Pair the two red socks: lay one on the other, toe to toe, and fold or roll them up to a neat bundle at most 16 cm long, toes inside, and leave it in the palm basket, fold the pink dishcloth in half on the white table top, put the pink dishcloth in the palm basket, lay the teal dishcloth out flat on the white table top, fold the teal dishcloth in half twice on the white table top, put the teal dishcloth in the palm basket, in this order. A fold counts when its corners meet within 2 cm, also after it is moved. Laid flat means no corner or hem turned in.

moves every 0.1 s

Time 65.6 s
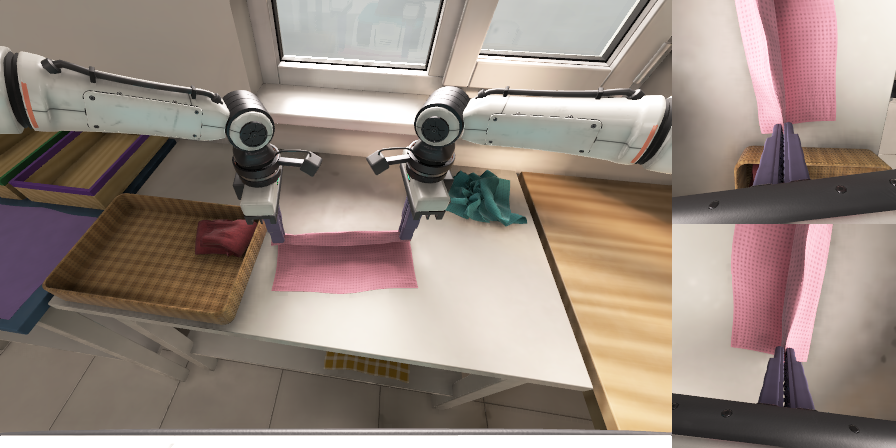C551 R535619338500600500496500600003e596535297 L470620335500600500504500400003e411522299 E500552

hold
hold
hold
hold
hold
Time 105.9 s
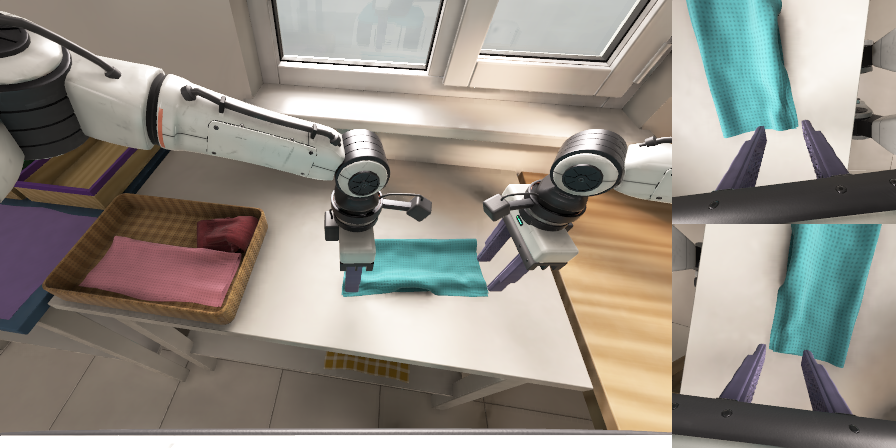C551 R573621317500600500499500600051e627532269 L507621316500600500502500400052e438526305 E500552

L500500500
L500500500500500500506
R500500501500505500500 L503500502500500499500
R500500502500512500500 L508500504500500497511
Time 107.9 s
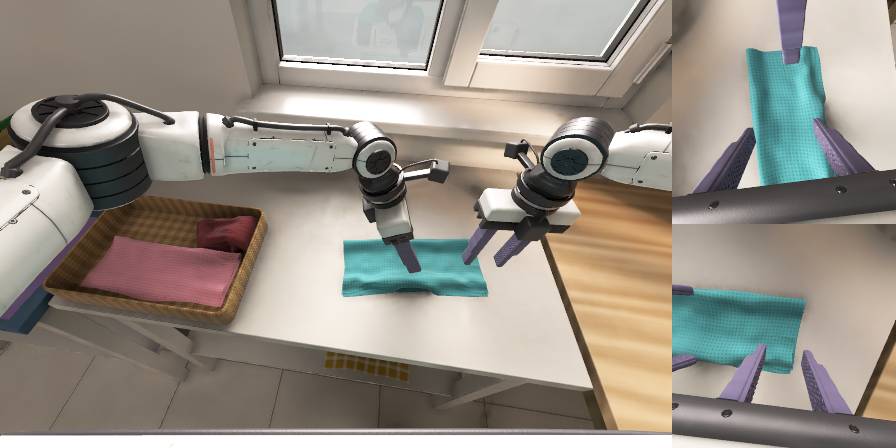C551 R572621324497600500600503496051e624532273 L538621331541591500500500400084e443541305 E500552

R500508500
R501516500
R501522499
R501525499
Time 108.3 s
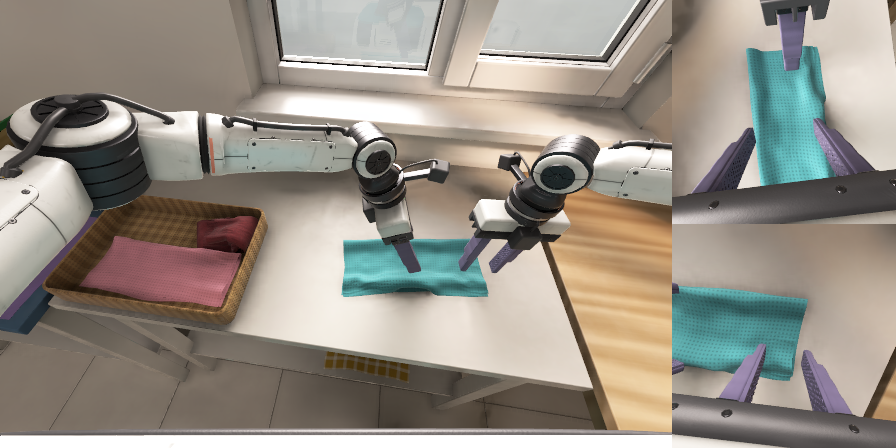C551 R572628324497600500600503496051e624535273 L538621331541591500500500400084e443541305 E500552

R501521500
R500514500500500500486
R499508500e498499503 L500501500
R499506500500500500475 L501501500
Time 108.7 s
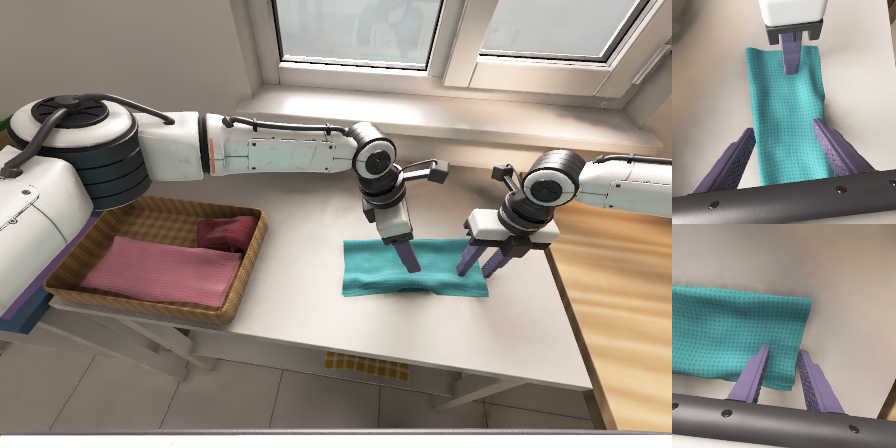C551 R572633324497600501600503496042e623537275 L538622331541591500500500400084e443541305 E500552

R500506500 L502502500
R501506499499500499490 L503503501
R501506499499500499490 L504503501
R501506498500500499491 L503503500
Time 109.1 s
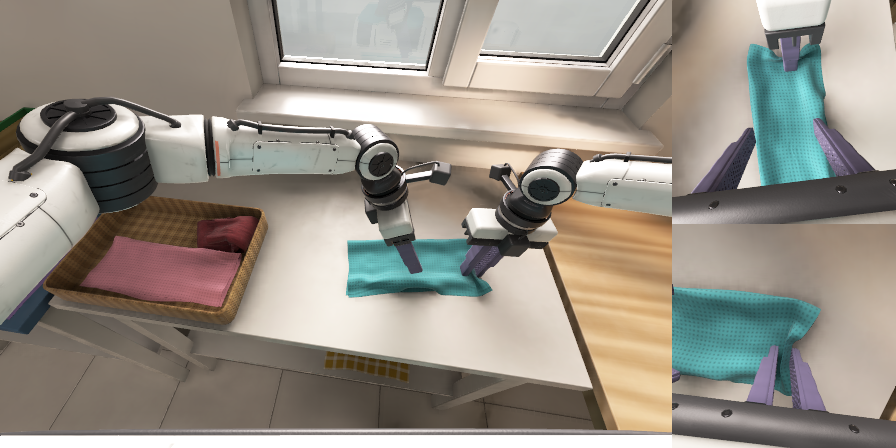C551 R571633325496600501600504496011e622536276 L539623331541591500500500400084e444542305 E500552

R501506498500500499491 L503503500
R500506498499501499494 L503503500
R499506498499501499494 L504503500
R498506498499500500500 L503504501
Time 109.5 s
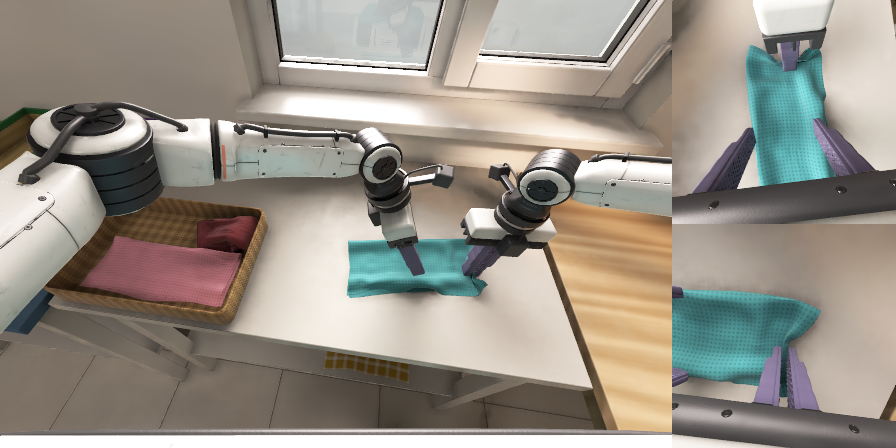C551 R571633325497600501600503495008e622536276 L540624331541591500500500400084e445543305 E500552

R498506498 L503505501
R498506498 L503505500
R497506498 L503506500
L503507501
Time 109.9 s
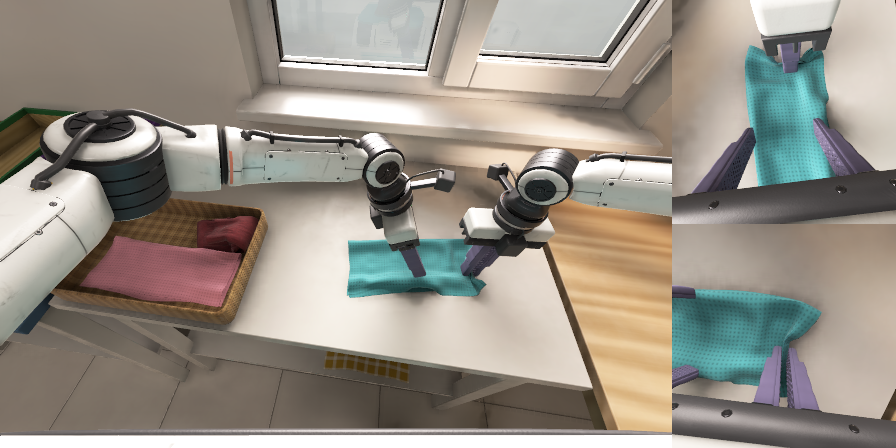C551 R570633325497600501600503496008e622536276 L542626331541591500500500400084e447544304 E500552

R498506498 L502506501
L502504500
hold
hold
hold
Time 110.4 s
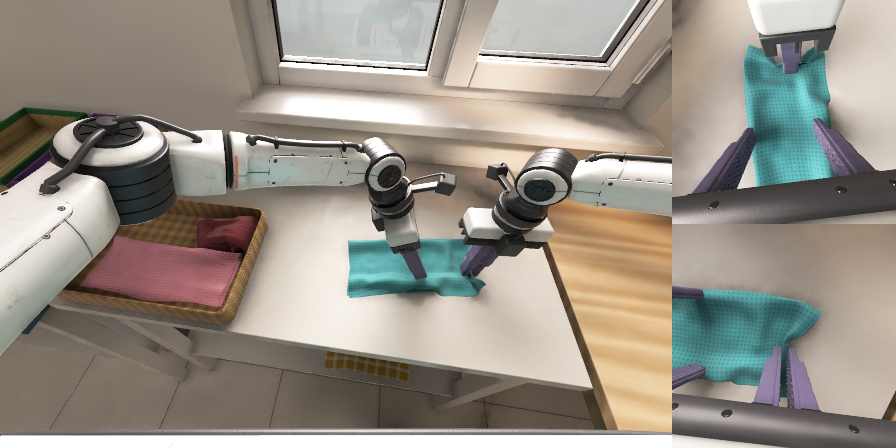C551 R570633325497600501600503496008e622536277 L542628331541591500500500400084e448545304 E500552

R499504498 L500503501
R499501499499500499500 L500506501
R499496500499500498500 L500509500
R498489500500500498500 L500510500
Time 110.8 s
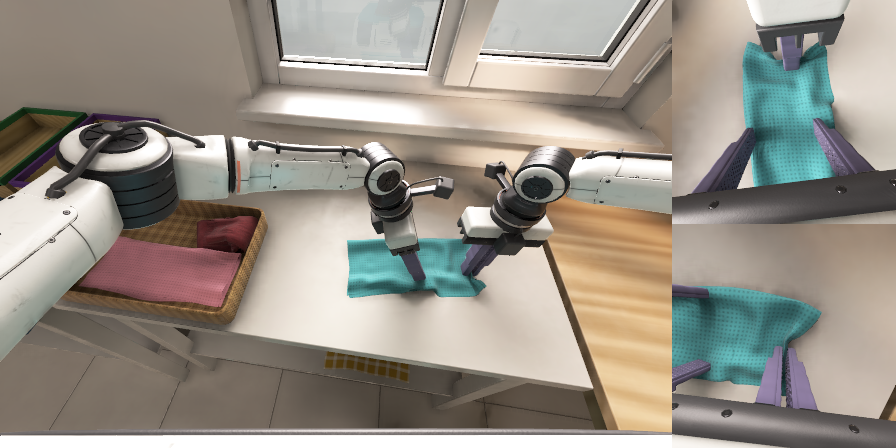C551 R569631325499600500600501496006e621536277 L542630331541591500500499400084e448547304 E500552

R495479500 L500508500
R491471501500499499500 L499504500
R484464501 L497497500
R477461500500499499500 L492491500e492489503
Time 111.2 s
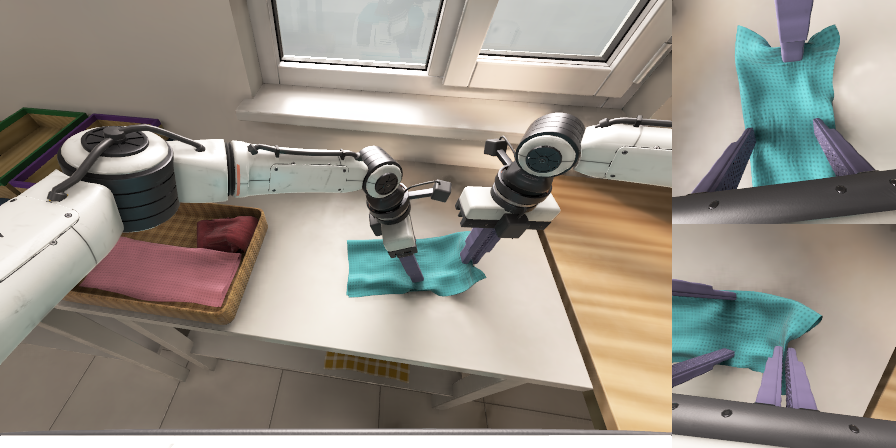C551 R564618325500600500600500497006e620532278 L541631331541591500500500400084e448548303 E500552

R474465500500499497500e486482515 L481482500
R472472500499499495500e479482521 L469477500
R472480501499499493500 L459477500
R473486501499499492500 L453480500
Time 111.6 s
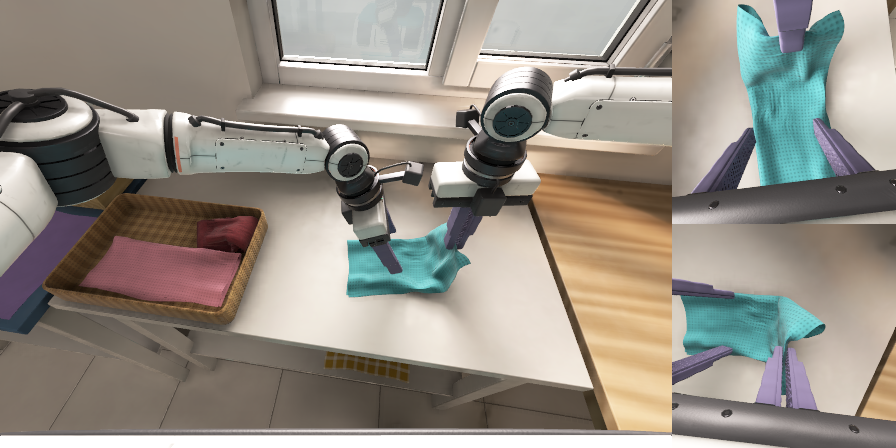C551 R552606325508600500600492498006e611525286 L526621331541591500501500400084e434540305 E500552

R473490500500499490500 L450481500
R473493500500499489500 L448483499e452487490
R474498500500498488500 L448485498500500501500e455485488
R474501500500498488500 L448486497500500502500
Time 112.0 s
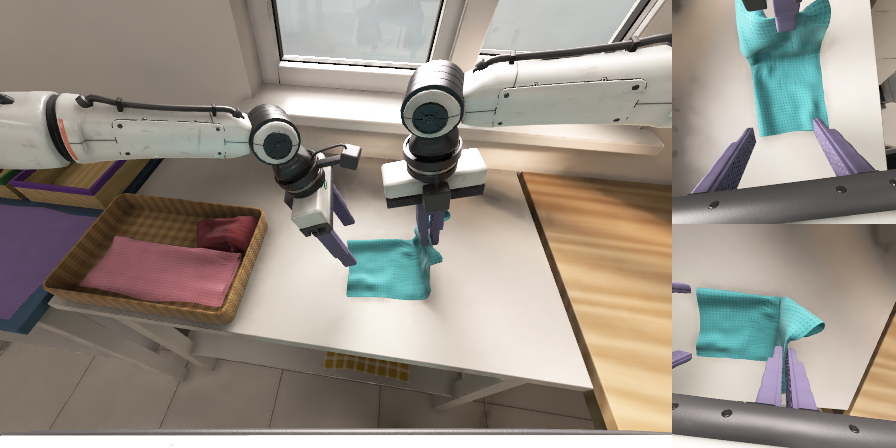C551 R540604325526597500597474501006e594521298 L504614330540592501501501400084e413534300 E500552

R474503501500499488490 L448487495499501503500
R474505501500499488500 L448488494499501503486
R475508500501499488500 L448490494499501504500e463491477
R476510500501499487500 L447491496500501504474e467491476
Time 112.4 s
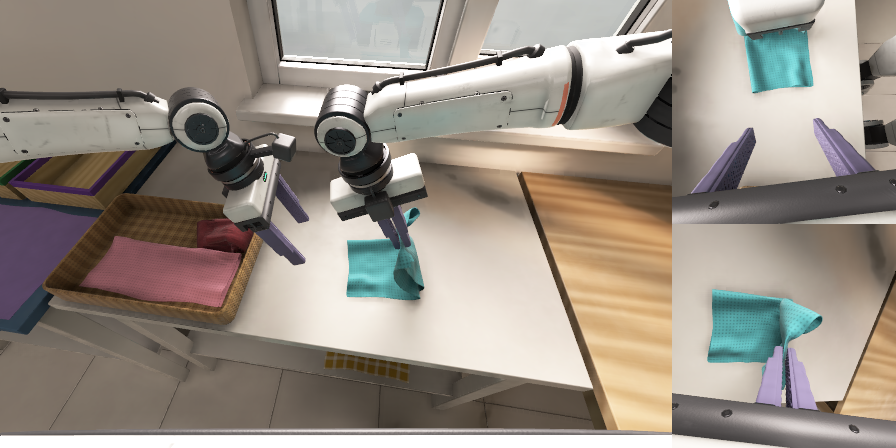C551 R529607325543590501590457501005e571523305 L480608328536593500500500400074e395530291 E500552

R478513500501499487500e446510504 L447492498500500504500e469493476
R480514500500498487500 L449493500499500504500e472496475
R484513500500499489500 L456494500499500503500e479497479
R488511500501499491500 L465496500500500503500e484498483
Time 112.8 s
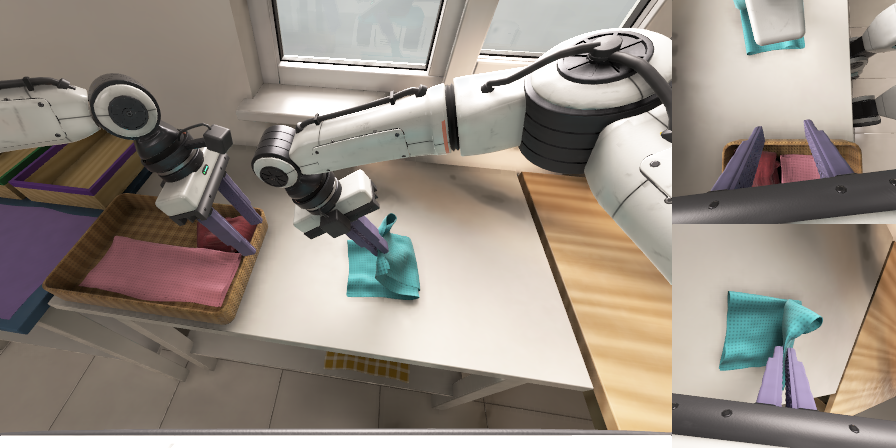C551 R521612325560580501580440502005e549529305 L460605327532595500500500400058e383528280 E500552

R493506501 L480498500500500502500
hold
R501501501500500500500
R501500500
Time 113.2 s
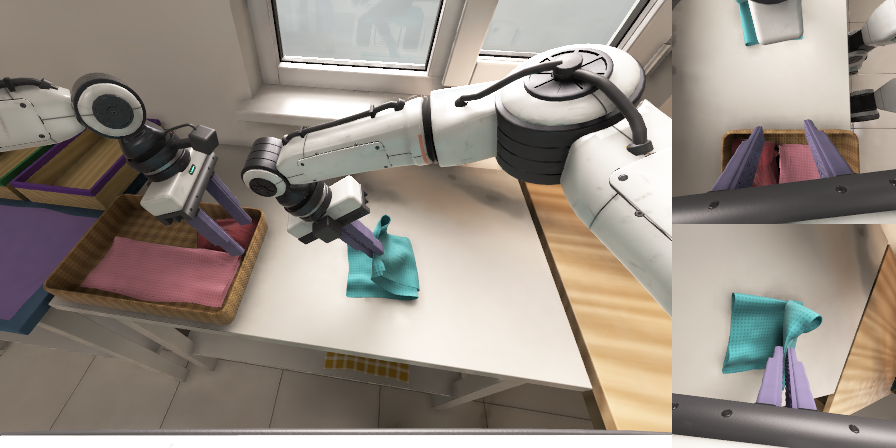C551 R519614325562579502579438503005e544531304 L456606327531595500500500400058e380528277 E500552

hold
hold
hold
hold
R496509500500500498500 L490498500500500502500
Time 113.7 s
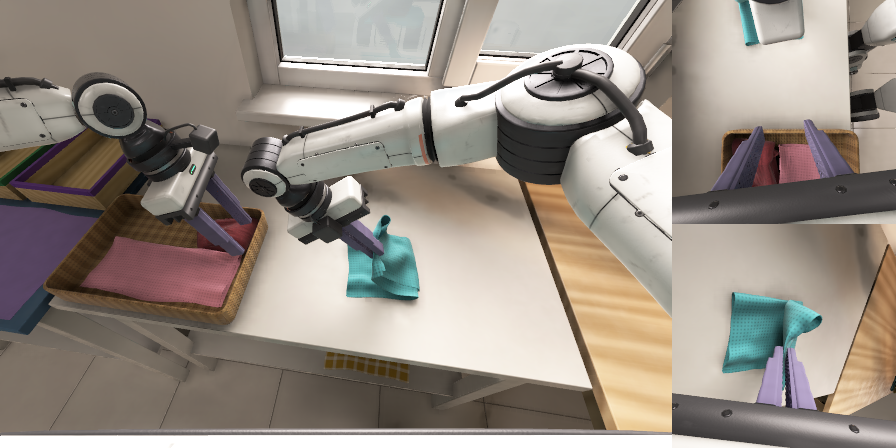C551 R519614325562579502579438503005e544531304 L456606327531595500500500400058e381528278 E500552

R491520499500500496500 L479497500500500503500
R488528498500500495500 L470497501500499504500
R488529499500499496500 L468497500500499506500
R492519500501499498500e486519493 L480498500
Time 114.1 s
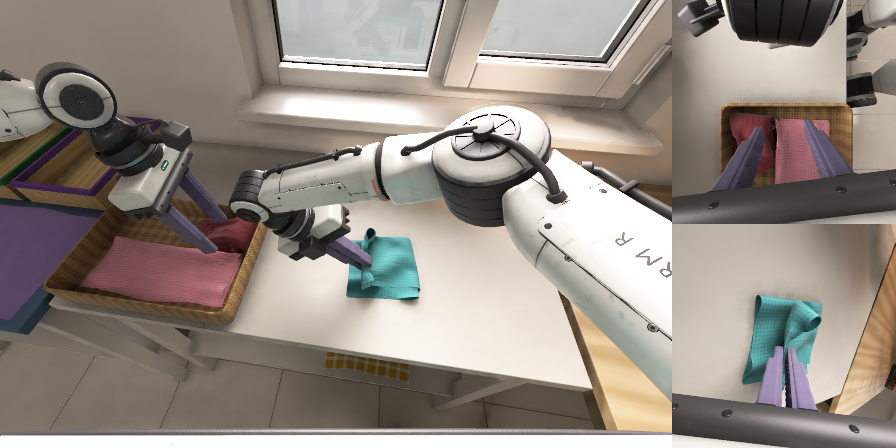C551 R515626324567574502574433503005e534542301 L444604327524597500501500400058e377528273 E500552

Re499514499
R500501500500500500510e506512501 L499500500e500497501
R499506500500500500504e502512498 L493500500500500502500
R496511500500500500514e493510496 L485500500500500503500
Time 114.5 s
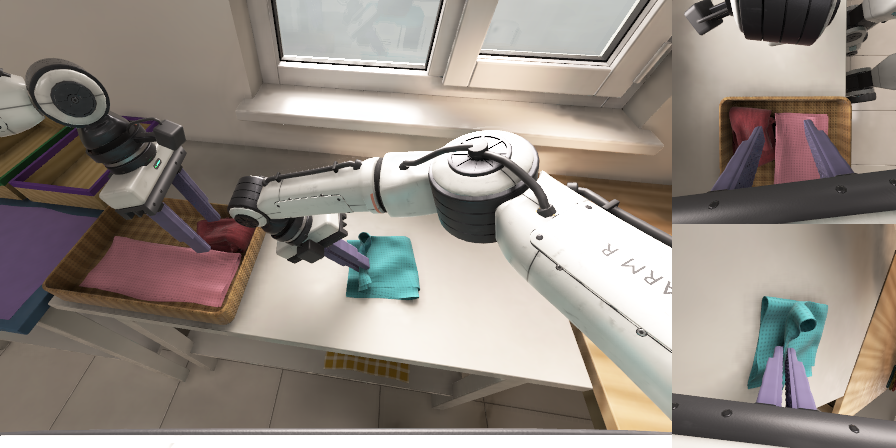C551 R514628324567574503574433503005e534547300 L441604327522598500501500400058e376526272 E500552

R495508499e495508496 L487501500
R496501500e498506498 L494500500
Re501506499
Re503509499
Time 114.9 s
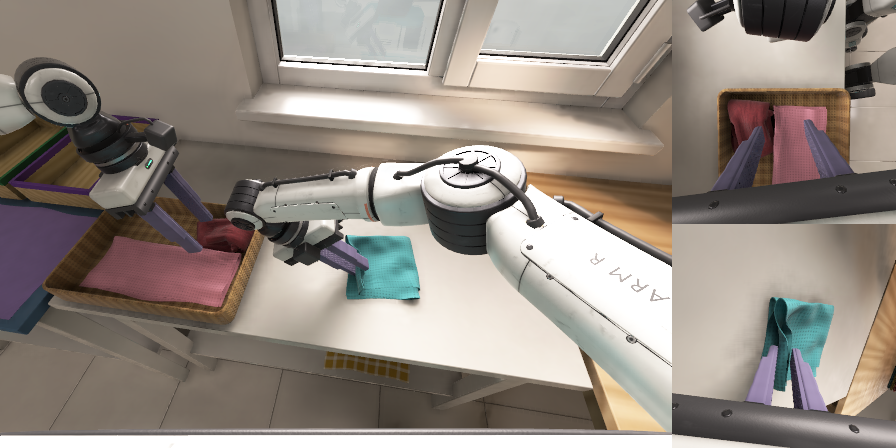C551 R512629324567574503574433503019e533550299 L438604327521598500501500400058e376526271 E500552

R500499500500500500511e504510499
R499498500e502507499
R497498499
R497497500
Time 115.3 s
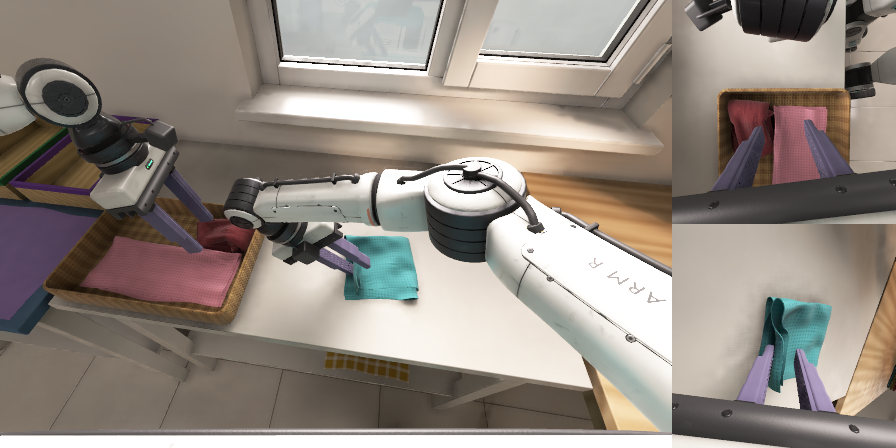C551 R512628324567574502574433503030e534553299 L438604327521598500501500400058e376526271 E500552

R496496500
R494494500500500503500
R492491499500500507500
R491488499500500512500e521484511
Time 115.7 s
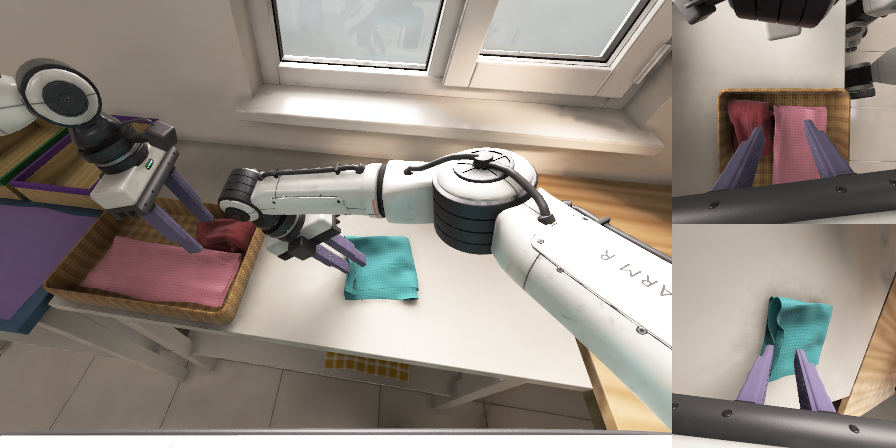C551 R509625324561579503579439503030e535551300 L438604327521598500501500400058e376526271 E500552

R491487498500501516496e529478513
R493488495499502517500e536481511
R496490493499502518490e540489509
R501493492499502518500e546495506
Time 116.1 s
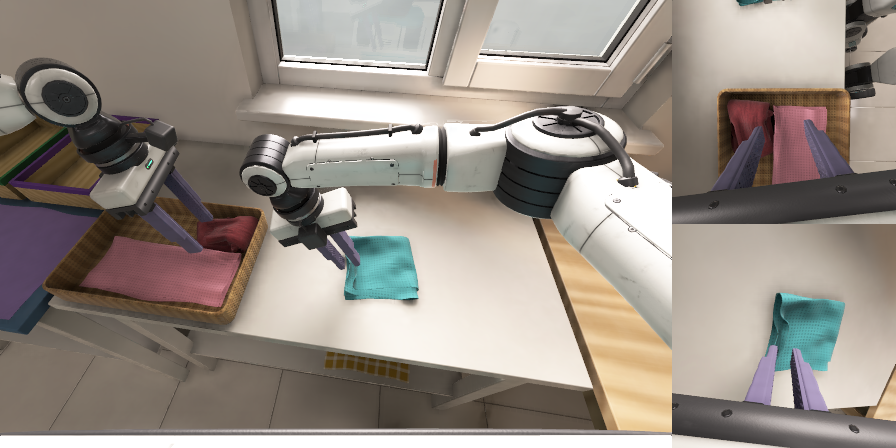C551 R506619322538593501593462502020e550543305 L438604327521598500501500400058e376526271 E500552

R507495492499502517494
R515499492499501517500
R522502492500500517500
R521502493500500514500
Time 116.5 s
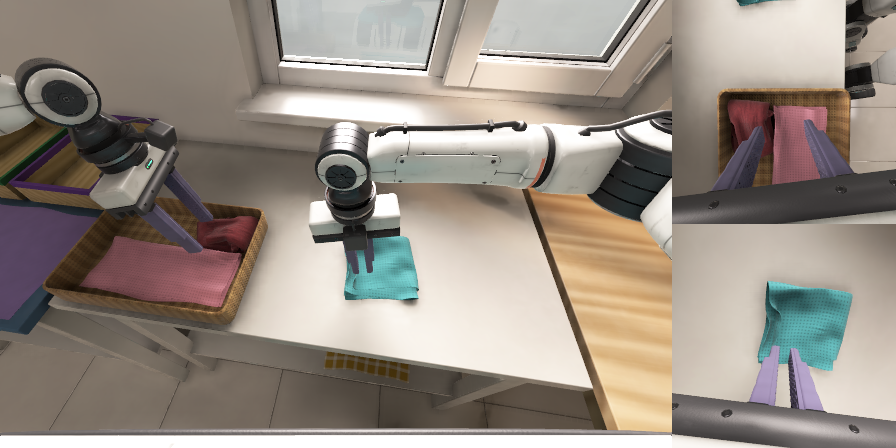C551 R514619318513599501599487501014e575544304 L438604327521598500501500400058e376526271 E500552

R515502495499500511500
R508501497499500506500
hold
hold
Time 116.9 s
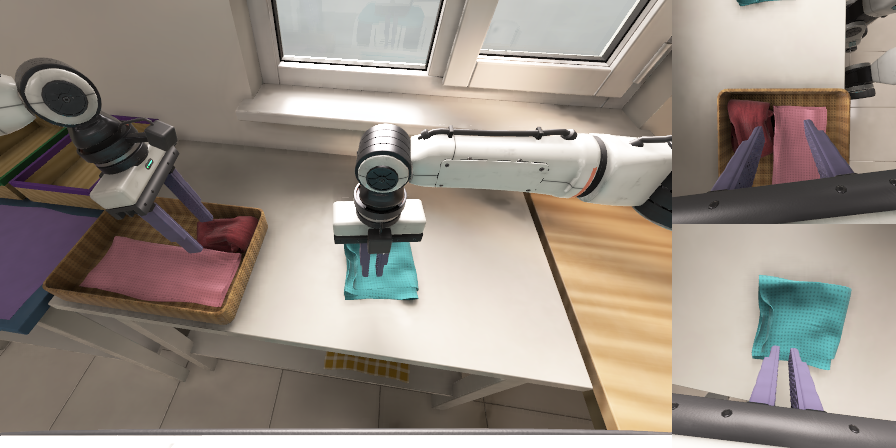C551 R517619317505600500600495501014e586545301 L438604327521598500501500400058e376526271 E500552

R501510499500500503500
R503521497500500507500
R504526496500500507500
R503525497500500505503
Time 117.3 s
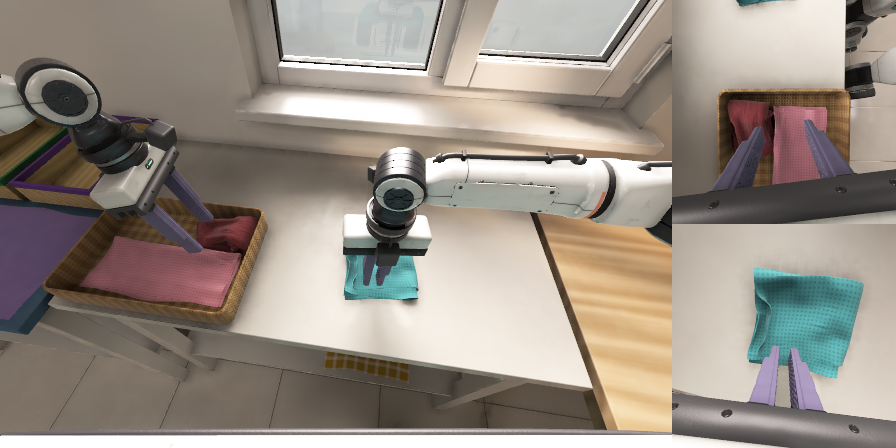C551 R518628316497600500600503501014e591550298 L438604327521598500501500400058e376526271 E500552

R501519499500500503500
R499513500500500501518e501503499
R497506500
R495503500500500500531
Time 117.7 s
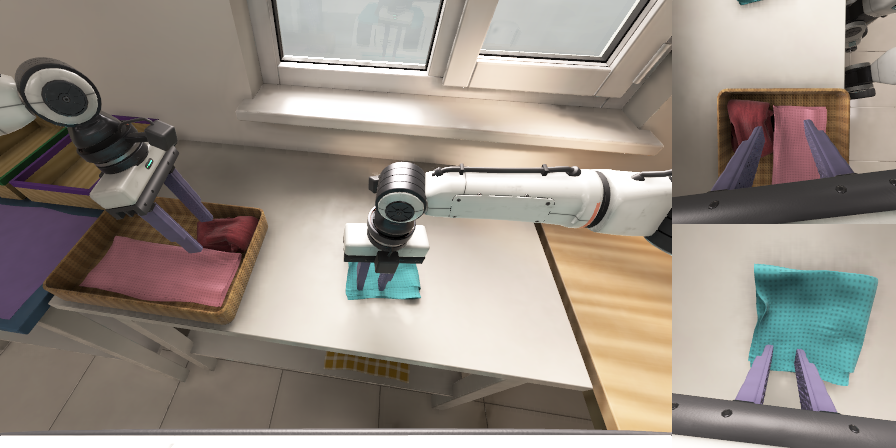C551 R517632316495600500600505501041e592552297 L438604327521598500501500400058e376526271 E500552

R495504500
R495504500500501500512
R493504499
R494504499
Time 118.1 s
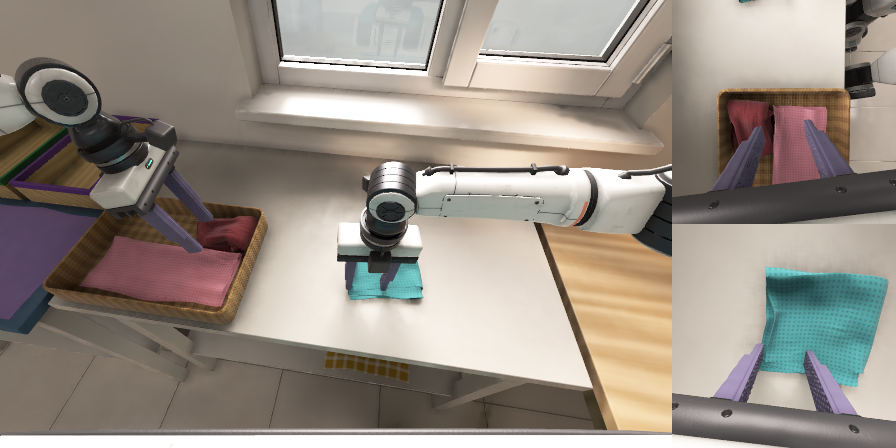C551 R514632316496600501600504500058e590552298 L438604327521598500501500400058e376526271 E500552

R493504499
R493503499
R493503499
R494501499
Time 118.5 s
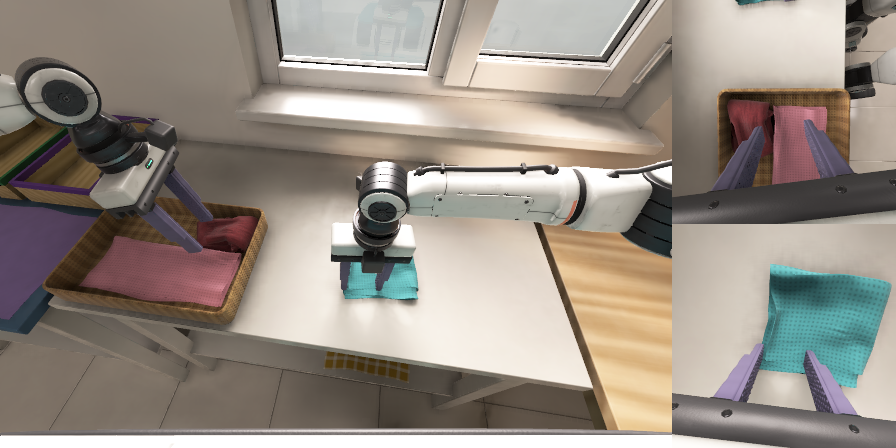C551 R512632316496600501600504500058e587553299 L438604327521598500501500400058e376526271 E500552

R495492500
R495482501
R494473504
R494470506
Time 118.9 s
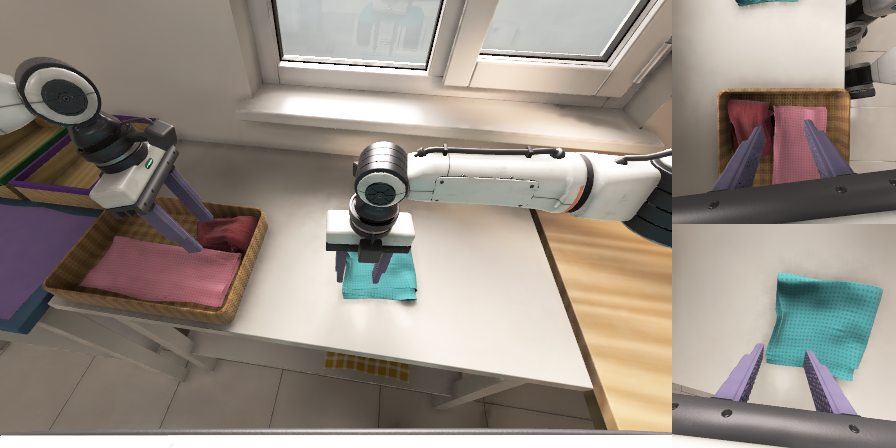C551 R510623317495600501600505500058e586550300 L438604327521598500501500400058e376526271 E500552

R496480505
hold
hold
R500500500
R499500499500499500496
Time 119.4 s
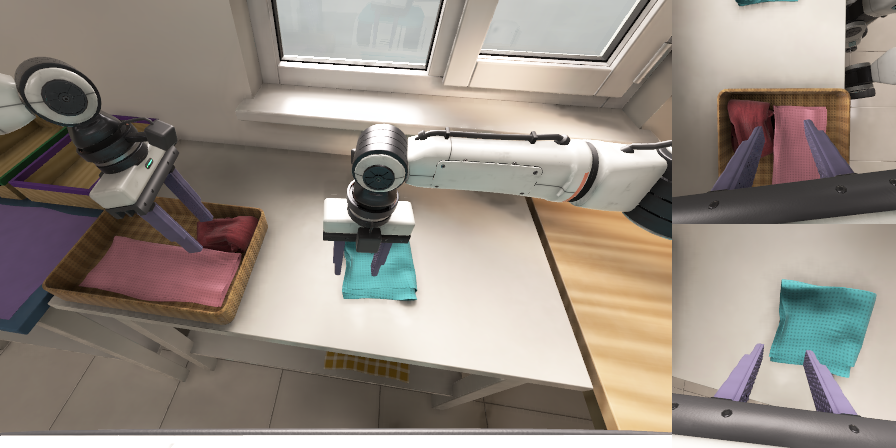C551 R509620318495600500600505500058e586547300 L438604327521598500501500400058e376526271 E500552

R499501499500496499500
R499502498500492499492
R499502497501487499500
R498503495501483498490e496497502
